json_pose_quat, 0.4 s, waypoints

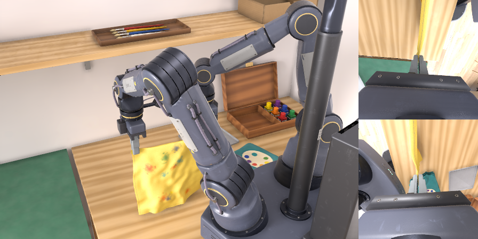R 325 48 287, 0 1 -100, 96 -27 0, 2. L 392 272 287, 0 0 -100, -96 27 0, 2. Base. Camera -443 748 962, 68 -53 -51, -63 -78 -2
{"right": {"position": [0.325, 0.048, 0.287], "rotation": [0.001, -0.797, -0.604, -0.003], "gripper": 0.002}, "left": {"position": [0.392, 0.272, 0.287], "rotation": [0.002, -0.604, 0.797, -0.001], "gripper": 0.002}, "base": [0.000, 0.000, 0.000]}

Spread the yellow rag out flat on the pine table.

{"right": {"position": [0.379, 0.029, 0.260], "rotation": [0.000, -0.797, -0.604, 0.000], "gripper": 0.000}, "left": {"position": [0.452, 0.255, 0.254], "rotation": [0.001, -0.604, 0.797, 0.000], "gripper": 0.000}}
